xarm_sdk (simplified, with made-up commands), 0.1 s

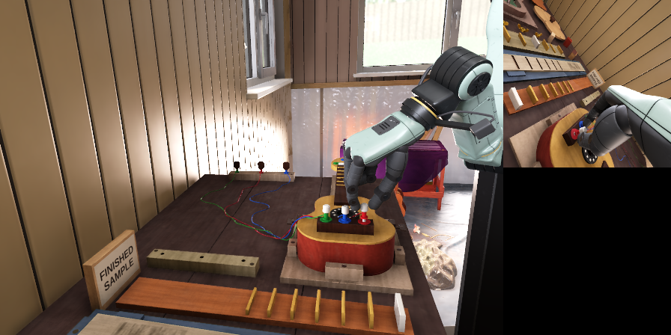R 526 11 141, -1 -22 -98, 93 -37 8, 6, tips 20 39 148, 21 74 150, 8 54 76, -13 51 68. Base. Camera 1000 447 397, -47 -84 -28, -87 50 -5
arm.set_servo_cartesian([526.4, 11.3, 141.4, 175.5, 12.0, 67.3])
arm.set_gripper_position(44)
arm.move_thumb(19.7, 38.7, 148.3)
arm.move_index(21.0, 73.8, 150.3)
arm.move_middle(8.0, 53.9, 75.8)
arm.move_ring(-13.5, 51.4, 68.2)
base.move(0.0, 0.0, 0.0)

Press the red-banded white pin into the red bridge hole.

arm.set_servo_cartesian([521.5, 13.5, 153.2, 174.2, 9.9, 67.0])
arm.set_gripper_position(98)
arm.move_thumb(19.5, 33.4, 148.3)
arm.move_index(19.9, 79.6, 149.5)
arm.move_middle(8.0, 52.9, 83.3)
arm.move_ring(-13.5, 50.2, 74.5)
